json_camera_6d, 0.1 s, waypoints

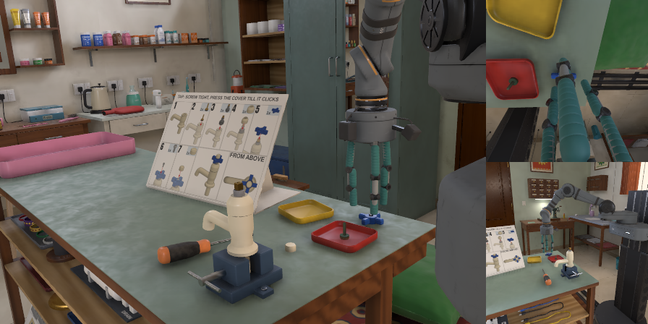R 273 85 941, 6 97 23, 7 -24 97, 58. Base. Camera 365, -6 -97 -24
{"arm": {"position": [0.273, 0.085, 0.941], "rotation": [-0.996, 0.041, 0.080, 0.068, -0.237, 0.969], "gripper": 0.058}, "base": [0.000, 0.000, 0.000]}

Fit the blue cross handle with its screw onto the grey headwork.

{"arm": {"position": [0.274, 0.103, 0.947], "rotation": [-0.995, 0.042, 0.092, 0.080, -0.238, 0.968], "gripper": 0.058}, "base": [0.000, 0.000, 0.000]}
